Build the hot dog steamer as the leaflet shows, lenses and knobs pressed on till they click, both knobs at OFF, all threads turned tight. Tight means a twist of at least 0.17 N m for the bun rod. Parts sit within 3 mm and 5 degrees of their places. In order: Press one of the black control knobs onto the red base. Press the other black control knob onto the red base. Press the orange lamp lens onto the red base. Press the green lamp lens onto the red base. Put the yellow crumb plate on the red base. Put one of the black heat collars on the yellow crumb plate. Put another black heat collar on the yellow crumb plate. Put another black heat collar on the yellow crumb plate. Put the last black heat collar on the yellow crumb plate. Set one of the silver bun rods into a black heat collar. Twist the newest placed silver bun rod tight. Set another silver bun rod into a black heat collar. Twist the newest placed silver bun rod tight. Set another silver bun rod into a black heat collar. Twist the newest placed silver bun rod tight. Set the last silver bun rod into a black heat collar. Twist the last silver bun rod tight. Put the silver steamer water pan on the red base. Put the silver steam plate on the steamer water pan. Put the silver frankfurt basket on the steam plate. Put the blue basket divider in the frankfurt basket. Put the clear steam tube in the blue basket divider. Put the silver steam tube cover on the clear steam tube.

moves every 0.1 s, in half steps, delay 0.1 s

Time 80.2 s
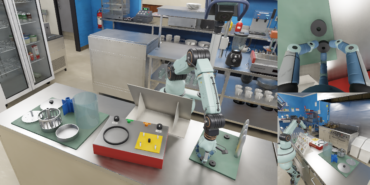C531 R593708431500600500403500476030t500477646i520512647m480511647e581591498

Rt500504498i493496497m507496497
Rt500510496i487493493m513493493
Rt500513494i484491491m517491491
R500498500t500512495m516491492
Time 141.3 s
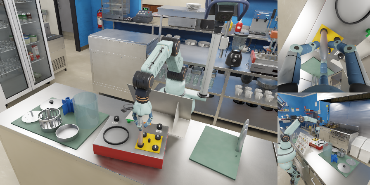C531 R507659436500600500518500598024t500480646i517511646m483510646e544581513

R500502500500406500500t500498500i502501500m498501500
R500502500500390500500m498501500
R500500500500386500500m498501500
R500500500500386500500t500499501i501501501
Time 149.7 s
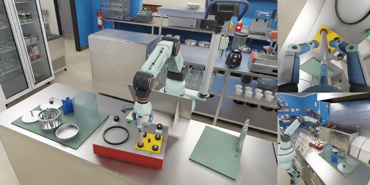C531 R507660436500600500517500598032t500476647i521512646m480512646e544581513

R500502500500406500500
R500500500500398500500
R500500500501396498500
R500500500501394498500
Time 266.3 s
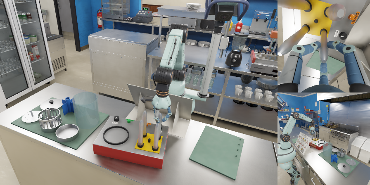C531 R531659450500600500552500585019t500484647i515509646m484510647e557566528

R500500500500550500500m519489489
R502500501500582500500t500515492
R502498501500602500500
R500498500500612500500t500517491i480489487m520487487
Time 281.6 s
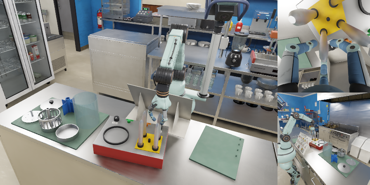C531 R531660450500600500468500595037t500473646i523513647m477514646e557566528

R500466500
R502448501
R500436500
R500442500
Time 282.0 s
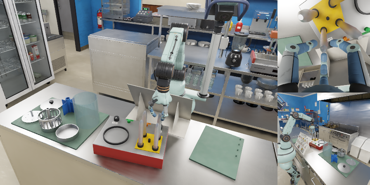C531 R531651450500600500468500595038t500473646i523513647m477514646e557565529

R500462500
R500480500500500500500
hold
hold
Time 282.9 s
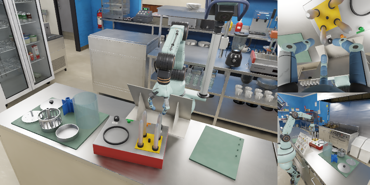C531 R530642451500600500462500593061t500461646i533519647m467519647e558564532

R466486508500422500500t500468500i529517500m471516500
R462486510500410500500t500481500i518510499
R462484510500402500500t500491499m492505499
R460484512500400500500i502501499
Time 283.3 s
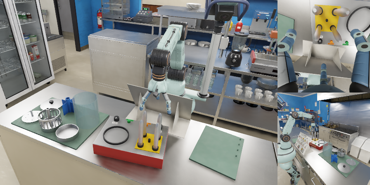C531 R523638452500600500419500559142t500419647i569540647m431540647e556564532

R460484512500400500500t500500499
R460484509500398500500t500501500
R463484508500404500500
R466486508500414500500
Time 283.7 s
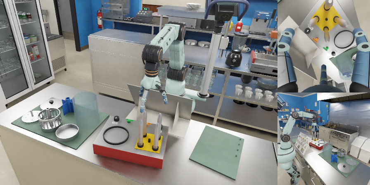C531 R515635454500600500401500488142t500418646i571541647m429541647e553564532

R473490508500432500500
R484494506500456500500
R492496502499478502500
hold
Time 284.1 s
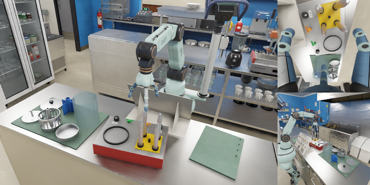C531 R509632456501600500419500441142t500418646i571541646m429541647e551565532

hold
hold
B500498500
B500496500
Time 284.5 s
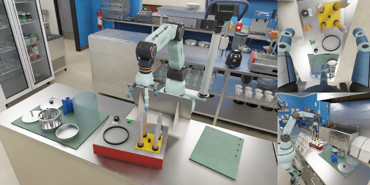C531 R509632456500600500421500439142t500418646i571541646m429541647e551565532

B500493500
B500490500
B500487500
B500484500
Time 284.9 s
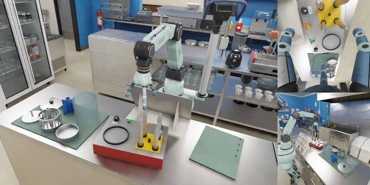C531 R506632457500600500421500439142t500418646i571541646m429541647e548565534

B500482500
B500479500
B500476500
B500474500
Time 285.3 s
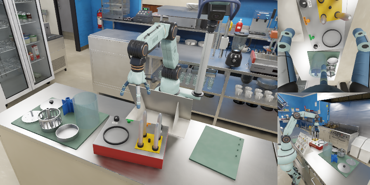C531 R498632461500600500421499439142t500418646i571541646m429541647e541565537

B500473500
B500470500
B501468500
B501467500
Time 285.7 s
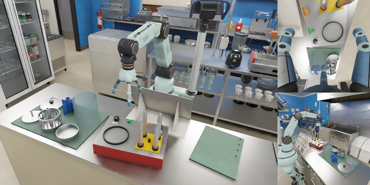C531 R487632466500600500421500439142t500418646i571541646m429541647e530565542

B500465500
B500464500
B500463500
B500462500
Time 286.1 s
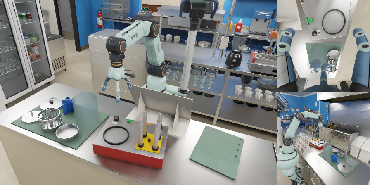C531 R473632472500600500421500439142t500418646i571541646m429541647e516565548

B500461500
B500460500
B500460500
B500460500
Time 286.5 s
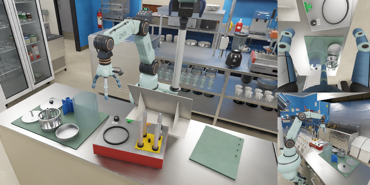C531 R457632479500600500421500439142t500418646i571541646m429541647e501565555

B501461500
B501461500
B500462500
B500461500
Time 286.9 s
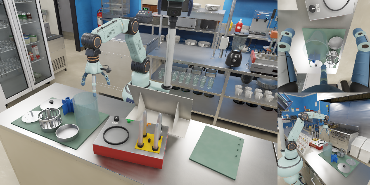C531 R441632485500600500421500439142t500418646i571541646m429541647e485565561

B500463500
B500465500
B500466500
B500467500
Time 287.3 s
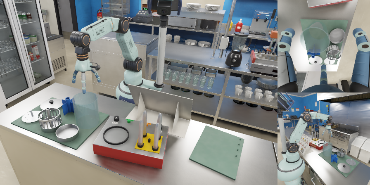C531 R427632492500600500421500439142t500418646i571541646m429541647e471565568

B500469500
B500472500
B500473501
B500476501
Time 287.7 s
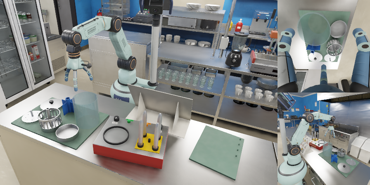C531 R415632498500600500421500439142t500418647i571541646m429541647e458565574

B500478500
B501481499
B501483500
B500486500
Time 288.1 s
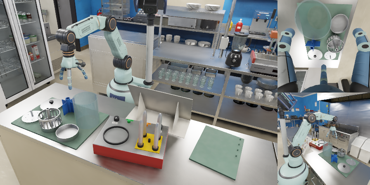C531 R406632501500600500421500439142t500418646i571541646m429541647e449565577

B500489500
B500492500
B500495500
hold
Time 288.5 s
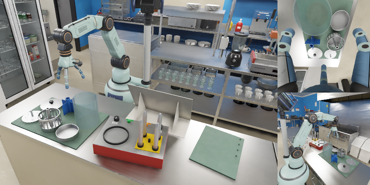C531 R402632503500600500421500439142t500418647i571541646m429541647e445565579

hold
hold
R498512492500512500500
R496530481500526500500
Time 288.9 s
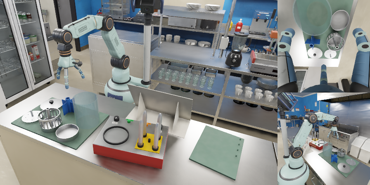C531 R402632503500600500420499440142t500418646i571541646m429541647e444565580

R494550467500542500500
R493566457500556500500
R493576449500564500500
R492580448500568500500
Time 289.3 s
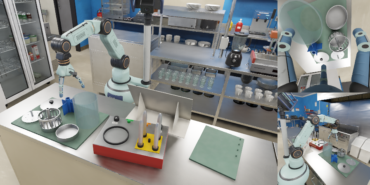C531 R401644495500600500404500471142t500418647i571541646m429541647e441569573

R491586450498566499500
R491588453497560501500
R491590460499552502500
R492592466500544500500
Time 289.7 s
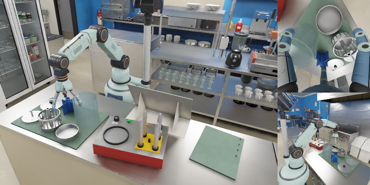C531 R399663485500600500402500518142t500418647i571541646m429541647e437579562

R493594468498538499500
R493594471497536501500
R494588474499534502500
R495576475499530502500
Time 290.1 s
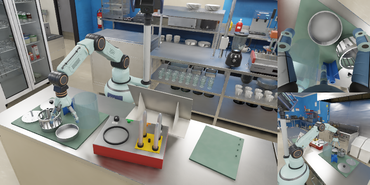C531 R397683478500600500411500546142t500418647i571541646m429541647e433590553

R498560482500524500500
R498538489500516500500
R498518496
R498504499497502501500
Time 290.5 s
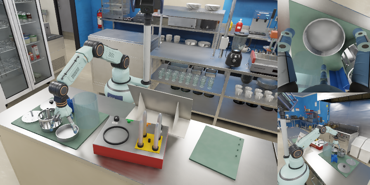C531 R397695475500600500420500559142t500418647i571541646m429541647e431599548

hold
hold
R500512500
R500524500
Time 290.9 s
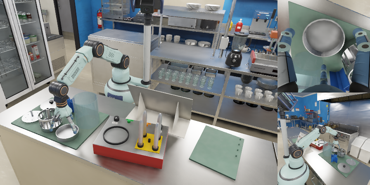C531 R397695474500600499420500560142t500418647i571541646m429541647e431599548

R502534501
R500538500
R500534500
R500526500
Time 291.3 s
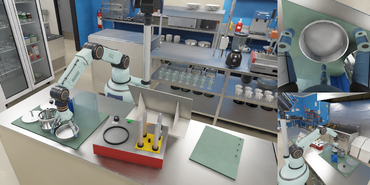C531 R397703475500600499420500560142t500418647i571541646m429541647e431602546

R500514500
R500504500
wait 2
Rt500505500i495497500m504498500
hold
Rt500505500i496498500m504498500
Rt500504500i496498500m503498500
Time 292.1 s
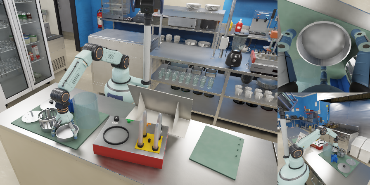C531 R397705475500600499420500560137t500423647i566538647m433539647e430603545

Ri496498500m503498500
Rt500502500i496498500m503498500
Rt500503500i496498500m503498500
Rt500503500i499499500m499500500
Rt500503500i501500500m499501500
Rt500501501i495497501m505498501
Rt500508502i485491503m515492503
